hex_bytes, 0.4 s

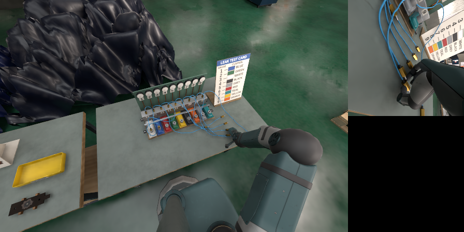R 450 843 305, 42 91 -6, -7 10 99, 9, tips 18 29 107, 18 65 108, 7 43 75. Base. Head 70 60. Camera 1643, 0 87 50, 100 0 0

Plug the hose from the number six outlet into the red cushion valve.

8117BF83280F804818E5E800800800800800800800800800800800800800800
